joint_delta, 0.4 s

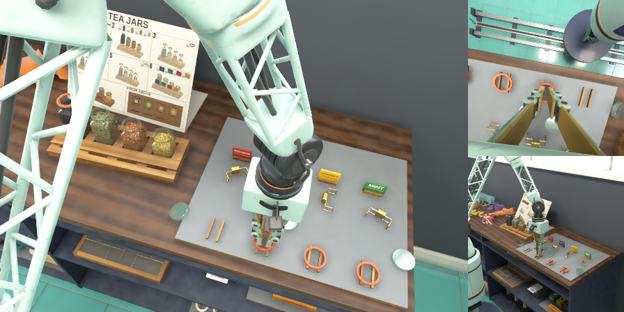R joints 40 24 132 0 24 -42, 441 -344 875, 0 0 -100, -5 100 0, 13. Torso joints 22. Base. Camera 50 -351 1656, 60 15 -78, 29 -96 4

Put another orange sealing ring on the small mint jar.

R422460493500548577501 B500500500
